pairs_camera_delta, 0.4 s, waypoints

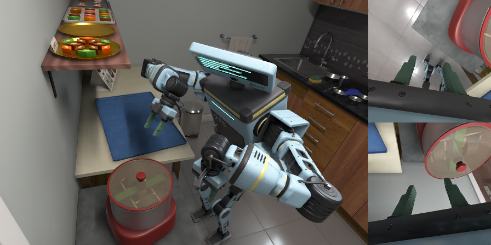R -137 29 930, -52 84 14, 64 49 -59, 55. L 72 247 782, -10 81 58, -68 -48 55, 52. Base. Camera 870, 10 -81 -58

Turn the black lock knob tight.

done
